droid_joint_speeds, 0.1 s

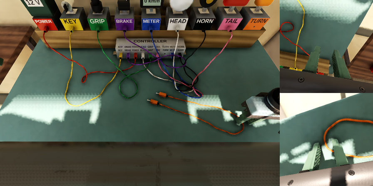R joints 103 84 -90 134 80 -81 54, 334 -364 21, -5 1 -100, 6 100 1, 27. L joints 112 83 -65 124 88 -91 40, 441 402 200, 31 -1 -95, 1 100 -1, 27. Torso joints 376. Base. Head 0 60. Camera 192 0 461, 50 0 -87, 0 -100 0

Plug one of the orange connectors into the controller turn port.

[0.19, 0.05, 0.25, -0.03, 0.39, -0.19, -0.71, 0.75, 0.00, 0.00, 0.00, -0.01, 0.00, 0.00, 0.00, 0.75, 0.000, 0.000, 0.000, 0.00, 0.00, 0.00]
